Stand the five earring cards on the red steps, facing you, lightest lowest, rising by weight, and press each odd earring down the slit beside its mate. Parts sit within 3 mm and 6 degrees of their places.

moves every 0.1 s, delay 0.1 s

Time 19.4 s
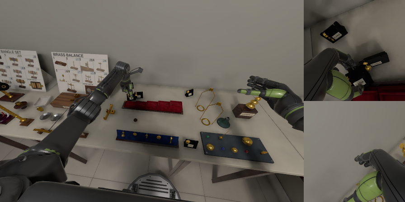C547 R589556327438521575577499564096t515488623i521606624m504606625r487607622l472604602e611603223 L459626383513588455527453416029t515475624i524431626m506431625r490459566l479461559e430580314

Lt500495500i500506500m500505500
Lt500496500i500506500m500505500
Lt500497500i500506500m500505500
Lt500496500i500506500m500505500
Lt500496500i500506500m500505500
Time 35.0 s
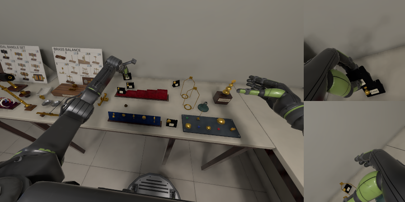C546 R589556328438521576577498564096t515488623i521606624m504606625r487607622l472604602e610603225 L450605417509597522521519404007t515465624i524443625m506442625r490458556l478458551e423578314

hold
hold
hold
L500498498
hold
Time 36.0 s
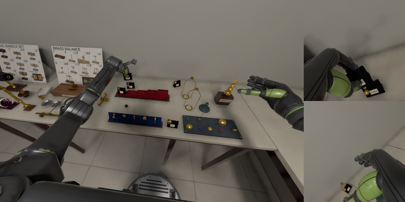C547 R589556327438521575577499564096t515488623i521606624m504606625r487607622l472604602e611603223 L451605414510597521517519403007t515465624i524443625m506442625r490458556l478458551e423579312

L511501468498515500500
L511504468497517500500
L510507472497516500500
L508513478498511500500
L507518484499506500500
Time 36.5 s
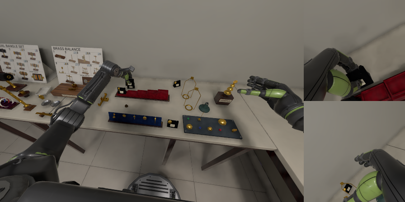C547 R589556327438521575577499564096t515488623i521606624m504606625r487607622l472604602e611603223 L458607400514598514492515402007t515465624i524443625m506442625r490458556l478458551e414585306

L504519490
L501517495499501499500
L500510498
hold
hold
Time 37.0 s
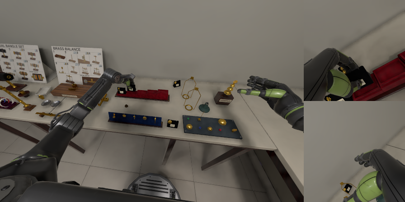C547 R589556327438521575577499564096t515488623i521606624m504606625r487607622l472604602e611603223 L459616396515598512488514402007t515465624i524443625m506442625r490458556l478458551e412590302

hold
L498501496501498500500
L497504494502497499500
L496506495502497499500
L497506497
L498508499
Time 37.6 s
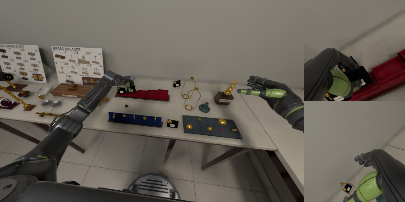C547 R589556327438521575577499564096t515488623i521606624m504606625r487607622l472604602e611603223 L459617395516598515491516402007t515465624i524443625m506442625r490458556l478458551e411592300

L499508499
L500504499
hold
hold
Lt501495499i500503499m500503499
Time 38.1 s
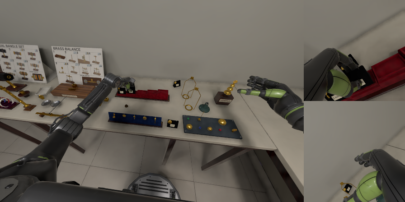C547 R589556328438521575577499564096t515488623i521606624m504606625r487607622l472604602e611603223 L458620395516598515492516402007t515465624i524443625m506442625r490458556l478458551e411593299

Lt500501500i500501500m500501500
Lt500502500i500498500m500498500
Lt500504500i500496500m500496500
Lt500510500i500489500m500490500r500501502l500501501
Li500488499m500490499l501503503
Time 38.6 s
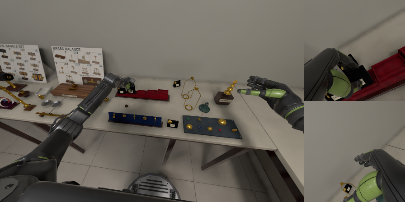C547 R589556328438521575577499564096t515488623i521606624m504606625r487607622l472604602e611603223 L458620395515598515492516402012t515467624i524440626m507439625r490458556l478458551e411593299

Lt500505500i500493500m500494500r500501506l500501504
Li500499500r500501504l500501503
Ll500499504
Lm500501500r500500502l501501504
Ll501501504
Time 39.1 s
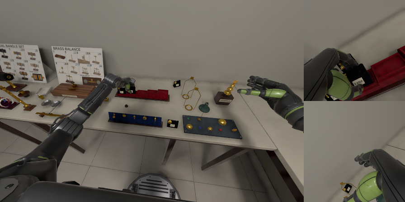C547 R589556327438521575577499564096t515488623i521606624m504606625r487607622l472604602e611603223 L458621394515598515492516402029t515475624i524431625m507430625r490460562l478460556e411593299

Lr500500502
Lr500500502
L500498500r500500502
L500497502
L500497502r500500501
hold
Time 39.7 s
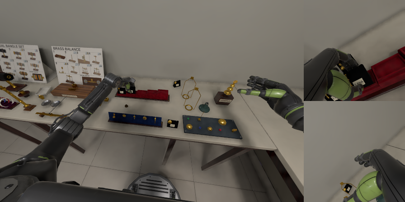C547 R589556327438521575577499564096t515488623i521606624m504606625r487607622l472604602e611603223 L458620395515598515492516402029t515475624i524431625m507431625r490460565l479461560e411593300

L500498500
hold
hold
Lt500496500i500505500m500505500
hold
Lt500496500i500505500m500505500
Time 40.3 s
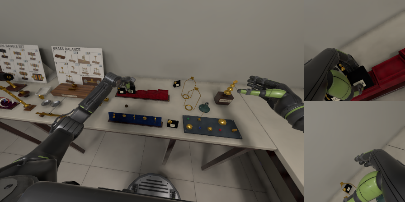C547 R589556327438521575577499564096t515488623i521606624m504606625r487607622l472604602e611603223 L459620396515598515492516402024t515473624i524434625m507434625r490460566l479461560e411593300

Lt500497500i500505500m500505500
Lt500497500i500505500m500505500
Lt500497500i500505500m500505500
Lt500497500i500505500m500505500
Lt500496500i500505500m500505500
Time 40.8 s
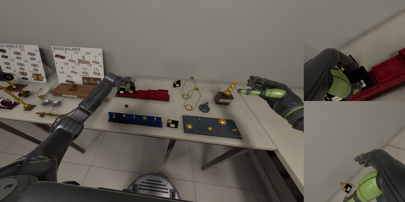C547 R589556327438521575577499564096t515488623i521606624m504606625r487607622l472604602e611603223 L459620396515598515492516402012t515468624i524441626m507442625r490460566l479461560e411593300

Lt500501500m500505500
Lt500498499i499502499m500501499
Lt500493498i499503498m499502498r500500499l500500499
Lt501488497i499503499m499503498r500500497l501500497
Lt501488497i499504499m499504498
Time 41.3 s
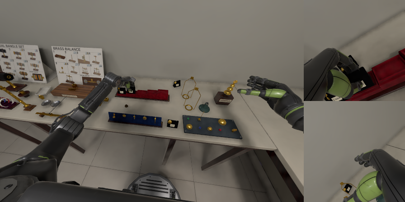C547 R589556328438521575577499564096t515488623i521606624m504606625r487607622l472604602e611603223 L459620396515598515492516402008t515467624i524445625m506444625r490460565l479461559e411593300

Lm500505498r500500497l501499497
Li499506498m500506498r500500497l501500497
Ll500500498
Lt501489497r500500497l500500498
L499498498
